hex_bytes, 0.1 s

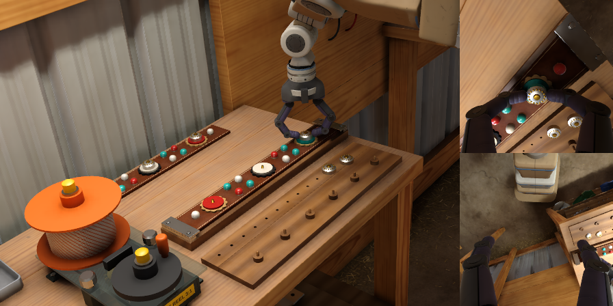R 466 414 1165, 0 100 0, -93 0 -38, 126, tips 0 -74 146, 0 74 147. L 93 681 1238, 0 100 0, 100 0 2, 25, tips 0 22 129, 0 -20 130. Base. Camera 717, -6 49 87, 99 11 0

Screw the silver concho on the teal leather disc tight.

800800800800800800000800800800800800800800804801800800800BEA80081380D800800800800800800
